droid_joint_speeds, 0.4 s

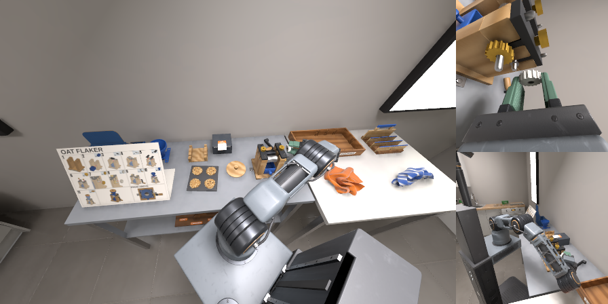R joints 97 71 58 64 109 -38, 156 -511 144, 91 41 -12, 17 -7 98, 33. Torso joints 577. Base. Head -44 49. Camera -4 112 742, 47 -46 -76, -70 -72 0

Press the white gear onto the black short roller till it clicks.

[0.02, 0.16, -0.08, 0.03, 0.04, -0.03, 1.00, 0.000, 0.000, 0.000, 0.000, 0.00, 0.00]
